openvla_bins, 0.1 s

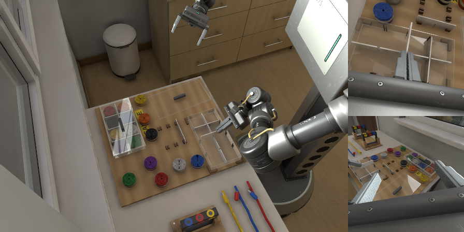R 54 -338 1229, -41 88 -25, -90 -44 -7, 110. L 191 56 1218, -64 61 47, -35 -78 52, 2. Base. Camera 1852, 0 -55 -83

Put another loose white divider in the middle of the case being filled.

128 128 128 128 128 128 255 128 130 131 128 128 128 0 128 128 128
